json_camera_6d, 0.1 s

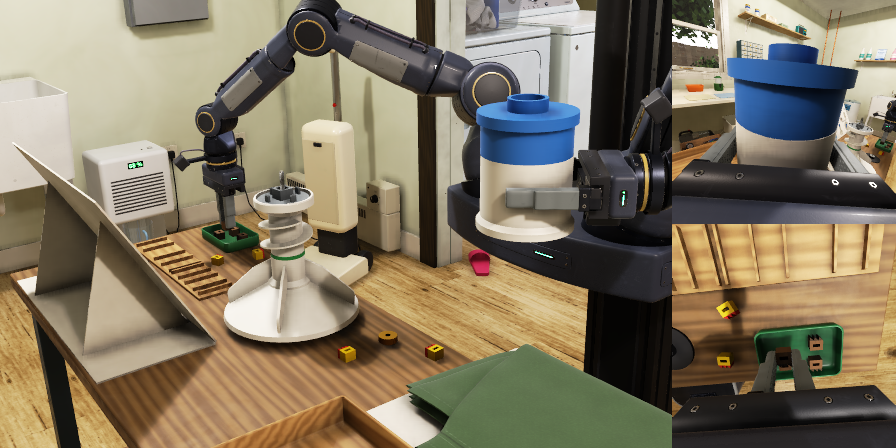R -234 -8 1715, 5 94 34, -54 -26 80, 19. L 200 -46 889, -98 -1 17, 17 -34 93, 98. Base. Camera 1356, -5 -94 -34
{"right": {"position": [-0.234, -0.008, 1.715], "rotation": [-0.841, 0.223, -0.493, -0.539, -0.257, 0.802], "gripper": 0.019}, "left": {"position": [0.200, -0.046, 0.889], "rotation": [-0.054, -0.941, -0.334, 0.167, -0.338, 0.926], "gripper": 0.098}, "base": [0.000, 0.000, 0.000]}

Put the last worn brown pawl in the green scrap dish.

{"right": {"position": [-0.234, -0.002, 1.717], "rotation": [-0.841, 0.222, -0.493, -0.539, -0.260, 0.801], "gripper": 0.000}, "left": {"position": [0.200, -0.046, 0.889], "rotation": [-0.052, -0.941, -0.336, 0.166, -0.340, 0.926], "gripper": 0.088}, "base": [0.000, 0.000, 0.000]}
